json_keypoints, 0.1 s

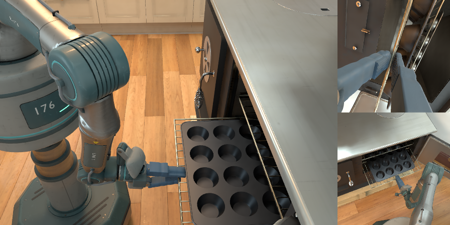R 508 168 92, 69 70 -16, 11 11 99, 8. Camera 822 -222 760, -51 55 -66, 73 68 0
{"arm": {"points": [424.7, 83.9, 110.6, 506.4, 166.8, 77.8, 509.5, 170.0, 105.9]}}

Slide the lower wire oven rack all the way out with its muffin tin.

{"arm": {"points": [401.2, 60.5, 111.7, 483.8, 142.9, 81.9, 486.1, 145.2, 101.7]}}
